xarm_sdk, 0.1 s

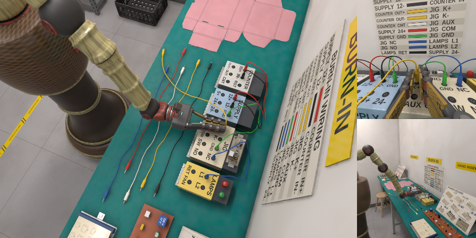R 796 -265 84, 99 -16 -3, -16 -99 2, 10. Base. Camera 711 -587 895, -8 38 -92, 99 11 -5
arm.set_servo_cartesian([796.0, -265.2, 84.1, 148.1, -88.1, 22.7])
arm.set_gripper_position(63)
base.move(0.0, 0.0, 0.0)

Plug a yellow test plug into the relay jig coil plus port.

arm.set_servo_cartesian([793.1, -264.4, 73.6, 159.8, -86.5, 11.1])
arm.set_gripper_position(0)
base.move(0.0, -0.1, 0.0)
